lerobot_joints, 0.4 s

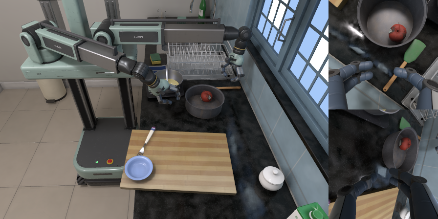R joints -59 87 194 29 -63 -53, 324 501 966, -16 58 -80, -20 77 60, 27, tips 0 -23 145, 12 21 147, -12 21 147. L joints 83 92 269 11 -100 -50, 173 815 972, 18 -17 -97, -84 -54 -6, 40, tips 0 29 129, 12 -28 130, -12 -28 130. Torso joints 679. Camera 1162 439 1689, -73 2 -69, 3 100 -1
{"right_j1.pos": -59.3, "right_j2.pos": 87.4, "right_j3.pos": 194.3, "right_j4.pos": 29.1, "right_j5.pos": -62.9, "right_j6.pos": -52.8, "right_grip.pos": 21, "right_thumb_x.pos": 0.0, "right_thumb_y.pos": -22.6, "right_thumb_z.pos": 145.3, "right_index_x.pos": 11.5, "right_index_y.pos": 21.0, "right_index_z.pos": 146.5, "right_middle_x.pos": -11.5, "right_middle_y.pos": 21.3, "right_middle_z.pos": 146.6, "left_j1.pos": 83.3, "left_j2.pos": 91.8, "left_j3.pos": 269.0, "left_j4.pos": 11.5, "left_j5.pos": -100.1, "left_j6.pos": -49.7, "left_grip.pos": 32, "left_thumb_x.pos": 0.0, "left_thumb_y.pos": 29.3, "left_thumb_z.pos": 129.3, "left_index_x.pos": 11.5, "left_index_y.pos": -27.9, "left_index_z.pos": 130.3, "left_middle_x.pos": -11.5, "left_middle_y.pos": -28.0, "left_middle_z.pos": 130.3, "t1.pos": 678.8}

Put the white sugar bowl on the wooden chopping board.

{"right_j1.pos": -54.1, "right_j2.pos": 87.4, "right_j3.pos": 150.4, "right_j4.pos": 28.9, "right_j5.pos": -62.5, "right_j6.pos": -52.3, "right_grip.pos": 21, "right_thumb_x.pos": 0.0, "right_thumb_y.pos": -22.6, "right_thumb_z.pos": 145.1, "right_index_x.pos": 11.5, "right_index_y.pos": 20.8, "right_index_z.pos": 146.5, "right_middle_x.pos": -11.5, "right_middle_y.pos": 21.4, "right_middle_z.pos": 146.6, "left_j1.pos": 81.4, "left_j2.pos": 92.8, "left_j3.pos": 266.1, "left_j4.pos": 24.1, "left_j5.pos": -100.7, "left_j6.pos": -29.4, "left_grip.pos": 32, "left_thumb_x.pos": 0.0, "left_thumb_y.pos": 29.3, "left_thumb_z.pos": 129.3, "left_index_x.pos": 11.5, "left_index_y.pos": -28.0, "left_index_z.pos": 130.2, "left_middle_x.pos": -11.5, "left_middle_y.pos": -28.1, "left_middle_z.pos": 130.3, "t1.pos": 678.8}
